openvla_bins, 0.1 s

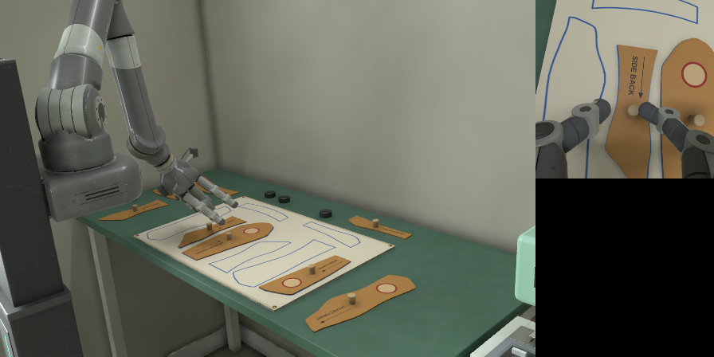R -191 85 1697, 47 67 58, 69 13 -71, 32, tips 0 -29 176, 30 125 157, 0 26 178, -30 121 160. Base. Camera 660, -8 -95 -31

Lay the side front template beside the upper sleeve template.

124 126 131 126 115 123 53 128 128 128 128 128 128 128 128 128 128 128 128 128 128 128
